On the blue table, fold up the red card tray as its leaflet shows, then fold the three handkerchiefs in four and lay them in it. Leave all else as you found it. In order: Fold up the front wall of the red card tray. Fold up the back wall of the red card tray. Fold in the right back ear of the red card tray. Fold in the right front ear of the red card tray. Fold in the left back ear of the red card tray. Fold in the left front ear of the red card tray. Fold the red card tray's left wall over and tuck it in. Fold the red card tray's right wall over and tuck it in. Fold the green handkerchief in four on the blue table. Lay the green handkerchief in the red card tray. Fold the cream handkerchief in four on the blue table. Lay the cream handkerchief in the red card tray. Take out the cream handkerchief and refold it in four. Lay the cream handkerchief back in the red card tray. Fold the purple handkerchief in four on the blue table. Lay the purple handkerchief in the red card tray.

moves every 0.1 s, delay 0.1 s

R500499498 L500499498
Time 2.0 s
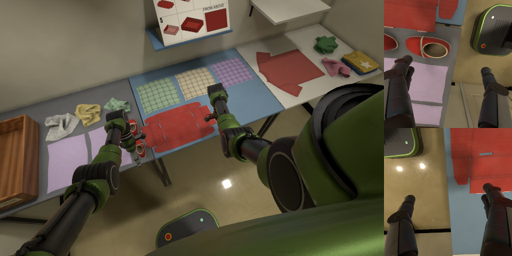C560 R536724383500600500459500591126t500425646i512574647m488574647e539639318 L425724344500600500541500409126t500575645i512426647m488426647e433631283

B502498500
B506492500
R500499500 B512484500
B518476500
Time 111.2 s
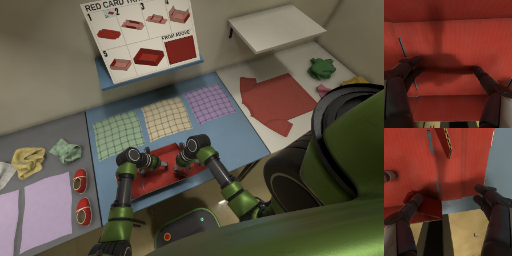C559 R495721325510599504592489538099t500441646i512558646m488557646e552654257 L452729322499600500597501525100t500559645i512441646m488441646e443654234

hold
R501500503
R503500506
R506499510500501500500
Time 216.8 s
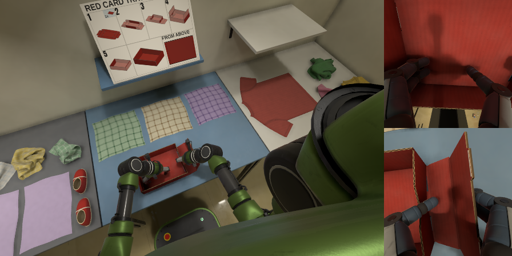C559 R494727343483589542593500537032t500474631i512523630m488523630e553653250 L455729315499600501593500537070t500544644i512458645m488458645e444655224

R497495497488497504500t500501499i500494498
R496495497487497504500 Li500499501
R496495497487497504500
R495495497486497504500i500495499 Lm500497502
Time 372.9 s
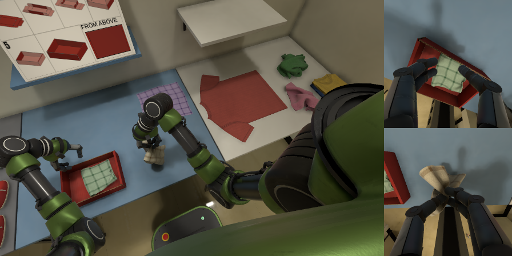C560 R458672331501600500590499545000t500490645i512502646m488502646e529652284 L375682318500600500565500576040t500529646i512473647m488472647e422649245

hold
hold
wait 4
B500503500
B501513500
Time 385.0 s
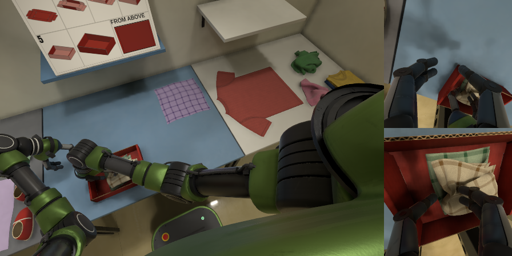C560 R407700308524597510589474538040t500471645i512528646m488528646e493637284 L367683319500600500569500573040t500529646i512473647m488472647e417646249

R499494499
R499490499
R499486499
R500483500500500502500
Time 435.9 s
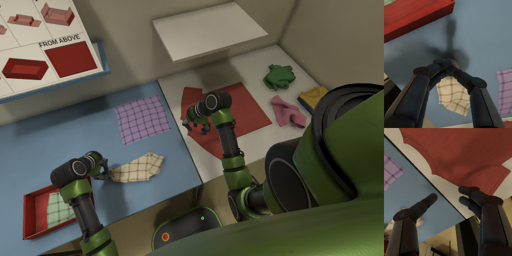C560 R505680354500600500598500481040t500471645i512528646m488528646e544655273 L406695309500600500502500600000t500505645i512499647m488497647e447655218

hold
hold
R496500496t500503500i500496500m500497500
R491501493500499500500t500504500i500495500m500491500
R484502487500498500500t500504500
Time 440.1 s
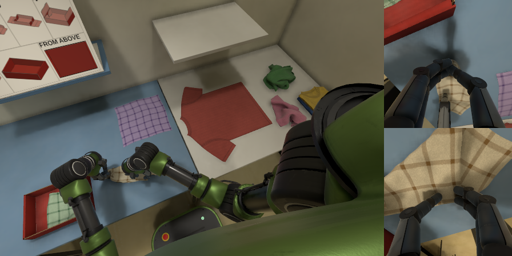C560 R442704309500600500600500504021t500480646i512519647m488519647e537654272 L405696309500600500502500600000t500505645i512499647m488497647e447655218

Rt500505500i500494500m500495500
hold
Rt500505500i500494500m500495500
Rt500505500i500494500m500495500
Rt500505500i500494500m500495500
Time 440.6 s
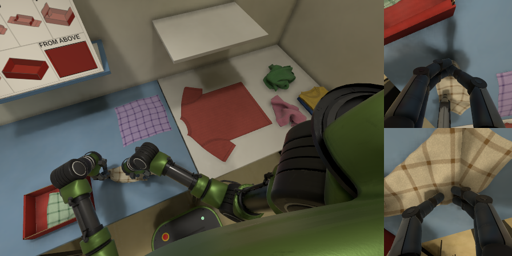C560 R442704309500600500600500504011t500485646i512513647m488514647e537654272 L405696309500600500502500600000t500505645i512499647m488497647e447655218

Rt500505500i500494500m500495500
Rt500506500i500494500m500495500
Rt500506500i500494500m500495500
Rt500506500i500493500m500495500
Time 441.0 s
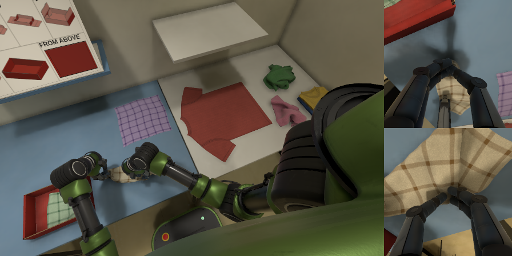C560 R442704309500600500600500504000t500490646i512507647m488509647e537654272 L405696309500600500502500600000t500505645i512499647m488497647e447655218

Rt500506500i500495499m500494500
Rt500506499m500494500
Rt500507497i500493497m500495498
Rt500515492i500487494m500489494
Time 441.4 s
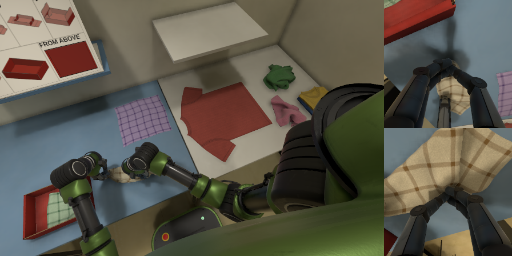C560 R442704309500600500600500504000t500494647i512503648m488504648e537654272 L405696309500600500502500600000t500505645i512499647m488497647e447655218

Rt500522487i500482490m500484491
Rt500522487i500481490m500483491
Rm500484492
Rm500485492
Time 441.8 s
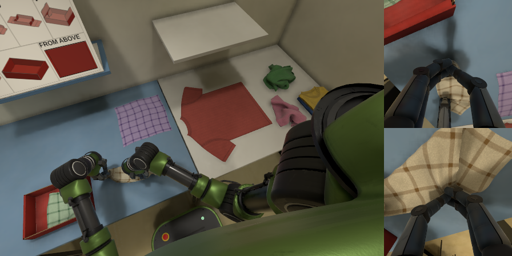C560 R442704309500600500600500504000t500498645i512501647m488501646e537654272 L405696309500600500502500600000t500505645i512499647m488497647e447655218

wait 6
R501497499
R501494499
R501490499
R502486498
R502483498
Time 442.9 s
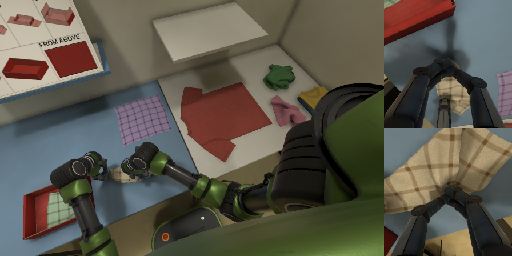C560 R442703309500600500600500504000t500498645i512501647m488501646e537654272 L405696309500600500502500600000t500505645i512499647m488497647e447655218

R503483498
R502485499
R502489499
hold
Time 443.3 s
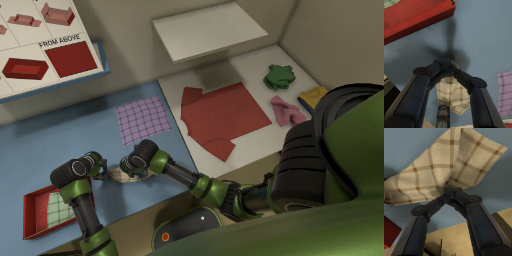C560 R443697309500600500600500504000t500498645i512501647m488501646e537654272 L405696309500600500502500600000t500505645i512499647m488497647e447655218

R501497500
hold
hold
hold
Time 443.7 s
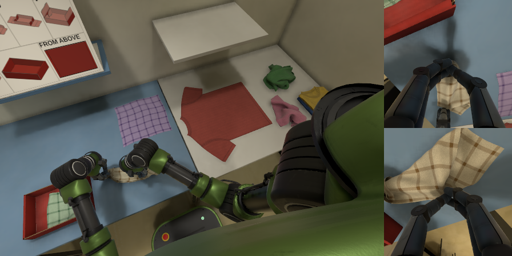C560 R443696309500600500600500504000t500498645i512501647m488501646e537654272 L405696309500600500502500600000t500505645i512499647m488497647e447655218

hold
L501499501
R502499501 L502499502 B499502500
R503499503 L503499503 B497504500
R504500505 L504500504 B496505500
R504500505 L504500505 B496505500
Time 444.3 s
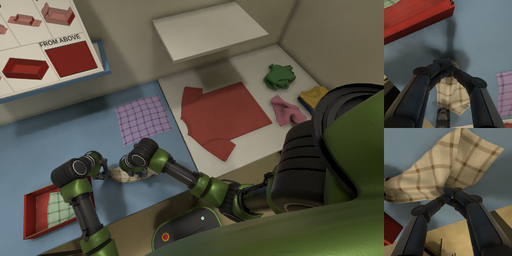C560 R443696309500600500600500504000t500498645i512501647m488501646e537654271 L406696310500600500502500600000t500505645i512499647m488497647e447655218

R506500507 L505499508 B496507500
R507499510 L506499510 B495508500
R507499512 L507499511 B493509500
R508499512 L508499512 B493510500
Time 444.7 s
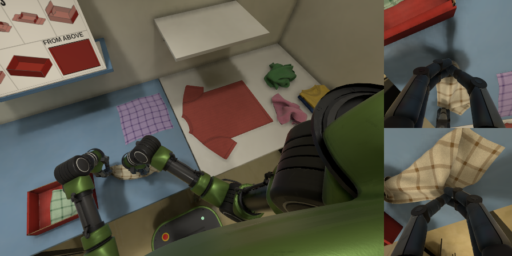C560 R445696312500600500600500504000t500498645i512501647m488501646e537654272 L407696313500600500502500600000t500505645i512499647m488497647e446655220

R509499512 L509499512501499500500 B493511500
R509500513 L509500514 B492511500
R509500515 L509500515 B491512500
R510499516 L511499516 B491513500
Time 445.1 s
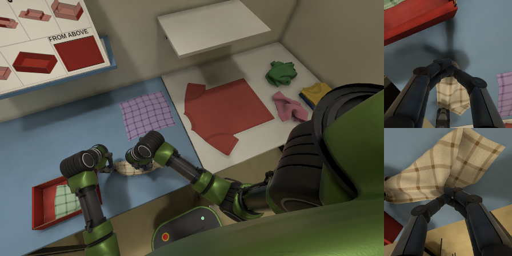C560 R448696317500600500600500504000t500498645i512501647m488501646e537654272 L410696318500600500501500600000t500505645i512499647m488497647e444655222

R511499517 L511499516 B491513500
R511499517 L511499516 B491513500
R511500517 L511499517 B490513500
R511500517 L511499517 B490513500
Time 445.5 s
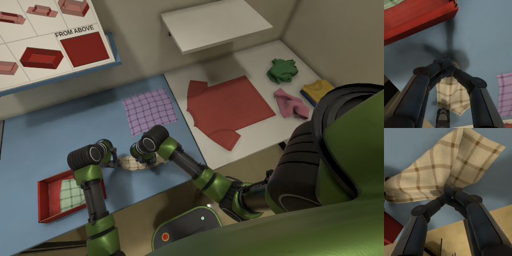C560 R452696324500600500600500504000t500498645i512501647m488501646e537654273 L414696324500600500501500600000t500505645i512499647m488497647e443655226

R511499516 L511499517 B491513500
R511499516 L511499517 B491513500
R510500516 L510500516 B491513500
R510500516 L510499515 B492513500
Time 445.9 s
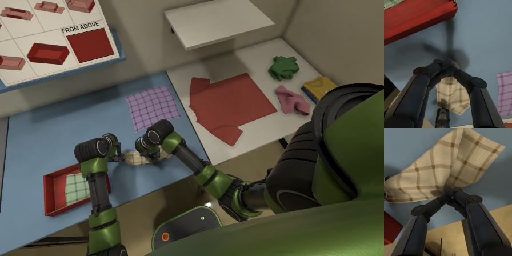C560 R455696330500600500600500504000t500498645i512501647m488501646e537654274 L417696330500600500501500600000t500505645i512499647m488497647e442654231

R510499515 L509499514 B492512500
R509499514 L509499514 B492511500
R509499512 L509499513 B493510500
R508499511 L508499511 B494509500
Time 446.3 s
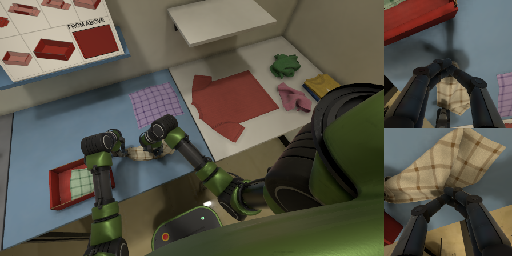C560 R458696335500600500600500504000t500498645i512501647m488501646e537654276 L421696335500600500501500600000t500505645i512499647m488497647e441654235

R507500510 L507500510 B494508500
R506500509 L506499510 B495507500
R506500507 L505499507 B496505500
R505499506 L504499506 B497504500
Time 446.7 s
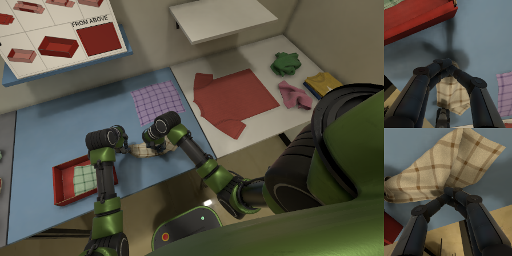C560 R460696339500600500600500504000t500498645i512501647m488501646e537654277 L423696339500600500501500600000t500505645i512499647m488497647e441653238

R504499505 L504499504 B498503500
L503499503 B499502500
hold
hold
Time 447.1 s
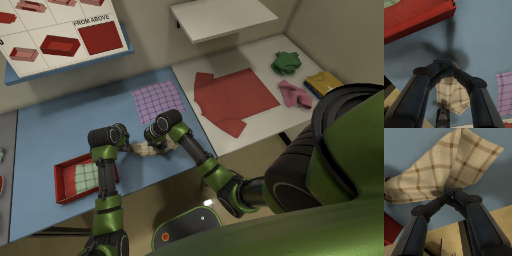C560 R461696340500600500600500504000t500498645i512501647m488501646e536654278 L424696341500600500501500600000t500505645i512499647m488497647e441653239

hold
R500497501 L500496500
R500494504500501500500 L499493501
R499488508500502500500 L498488502
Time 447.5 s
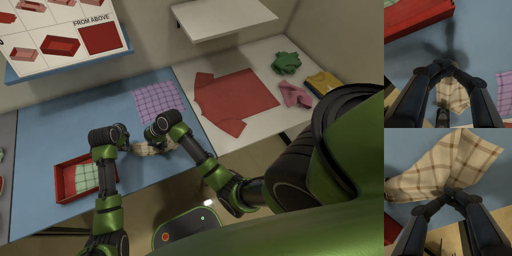C560 R461695341500600500600500504000t500498645i512501647m488501646e536654278 L424695341500600500501500600000t500505645i512499647m488497647e441653240

R498484511500503500500 L497484503
R498480514500503500500 L496479505500499500500
R498478516500504500500 L495476505
R497476518500504500500 L494475506
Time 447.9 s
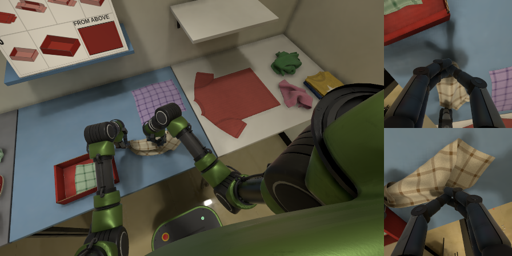C560 R461690345500600500600500501000t500498645i512501647m488501646e534653280 L422689342500600500500500600000t500505645i512499647m488497647e441653241

R497476518500504500500 L494474506500499500500
R497475518500504500500 L494475507
R497476517500504500500 L494475508
R496475517501504500500 L494475509499499500500
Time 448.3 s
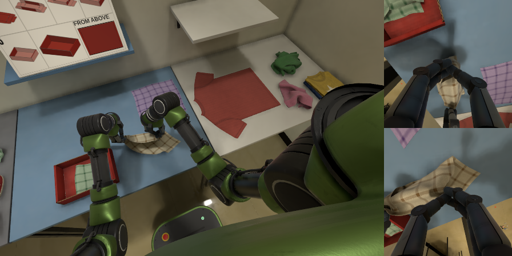C560 R459682351500600500600500496000t500498645i512501647m488501646e530652286 L420681345500600501500499600000t500505645i512499647m488497647e439652246

R495476517501503499500 L493475509
R495476517500503499500 L493476510500499500500
R494476518500503500500 L493476511
R494476518500503500500 L493476511500499501500
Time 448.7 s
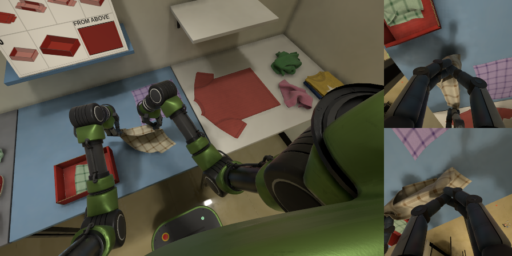C560 R457673357500600500600500492000t500498645i512500647m488501646e526649292 L418673348500600500499500600000t500505645i512498647m488497647e437650252

R494475517500503500500 L494476511
R493475517 L494476511500499500500
R493475517500503500500 L494476511500499500500
R493476517t500497501i500504500m500503501 L494476511
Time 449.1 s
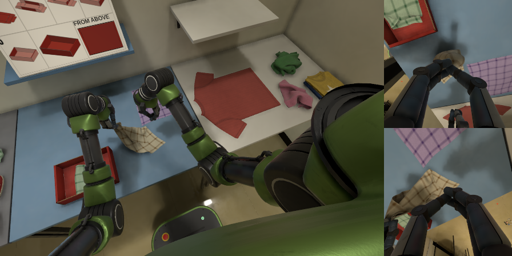C560 R454664365500600500599500488000t500498645i512500647m488501646e520645301 L415663353500600500498500600000t500505645i512499647m488497647e435646260

R494476517500503500500 L494476511500499500500
R494476517 L494477511
R493476517501503500500t500499500 L494476512500499500500
R492476517t500501499i500499499m500499499 L494477512
